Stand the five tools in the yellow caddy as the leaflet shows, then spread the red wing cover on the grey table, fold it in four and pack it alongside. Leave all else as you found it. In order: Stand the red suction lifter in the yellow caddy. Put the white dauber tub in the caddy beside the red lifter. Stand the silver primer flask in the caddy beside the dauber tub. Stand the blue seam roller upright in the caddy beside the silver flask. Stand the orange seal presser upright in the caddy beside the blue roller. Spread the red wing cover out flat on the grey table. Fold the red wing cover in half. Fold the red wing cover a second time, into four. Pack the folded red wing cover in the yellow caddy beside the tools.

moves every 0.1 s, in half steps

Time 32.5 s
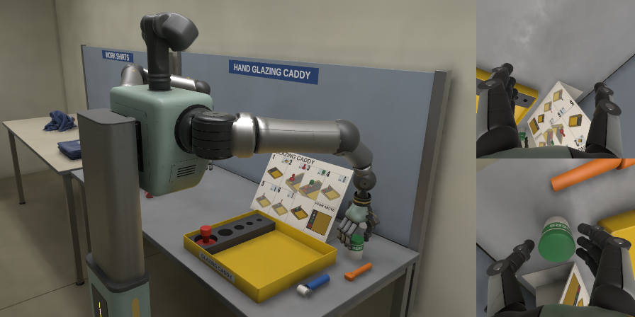C517 R604676571498600504408500460071t500455645i523543646m500543646r477542646e568567513 L472633671513599511534485593126t500576645i523426647m500426647r477426647e392542666

Rt500512500i500488500m500488500r500488500
Rt500512500i500488500m500488500r500489500
Rt500502500i500499500m500499500r500499500
Rt500506499i500499500m500497500r500498500
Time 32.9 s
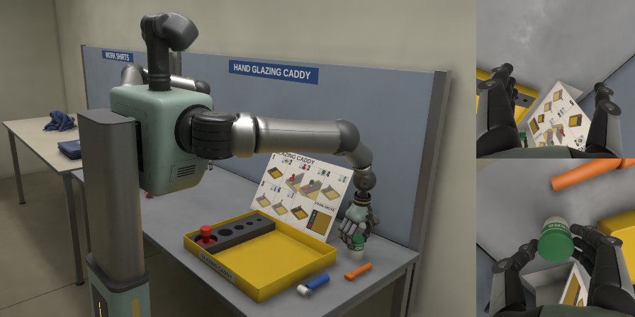C517 R605676571498600504408500460052t500464645i523531646m500534647r477531646e568567513 L472633671513599511534485593126t500576645i523426647m500426647r477426647e392542666

Rt500511497i500497499m500494499r500497499
Rt500514497i500494499m500491499r500494499
hold
Rt500514497i500494499m500485497r500493499
Ri500494499m500484497
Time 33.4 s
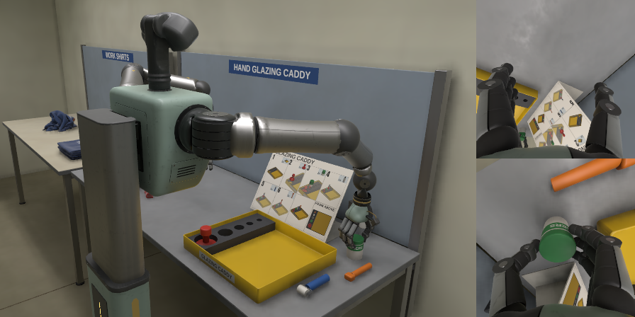C517 R605676571498600504408500460051t500468644i523529646m500536647r477529646e568567513 L472633671513599511534485593126t500576645i523426647m500426647r477426647e392542666

hold
Rt500514497
hold
R498490498
R498476498502500500500
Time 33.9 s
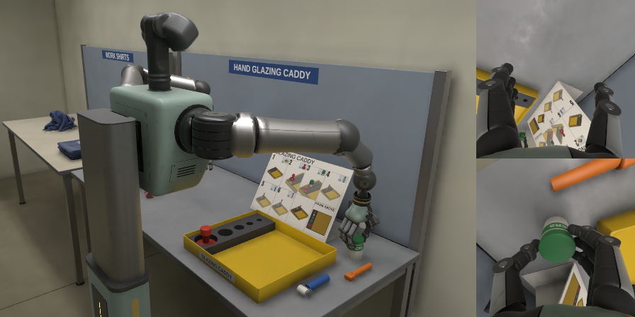C517 R604676571498600504408500460050t500468644i523527646m500535647r477527646e568566513 L472633671513599511534485593126t500576645i523426647m500426647r477426647e392542666

R496456498
R494432497502500502500e503456490
R478426502502494502500
R455438506500484500500
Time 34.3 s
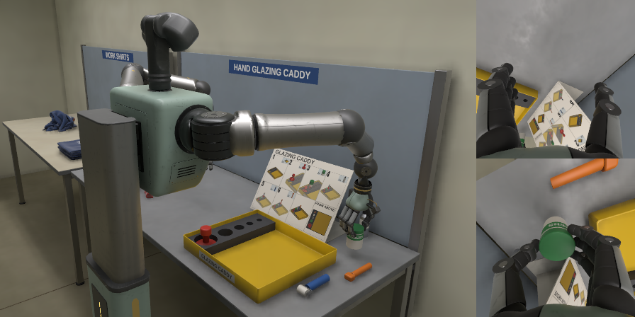C517 R604665571498600506409500459050t500468644i523527646m500535647r477527645e569558509 L472633671513599511534485593126t500576645i523426647m500426647r477426647e391542666

R433458511500476500500
R414472518500470500500
R404486519498466500500
R400490520498466500500
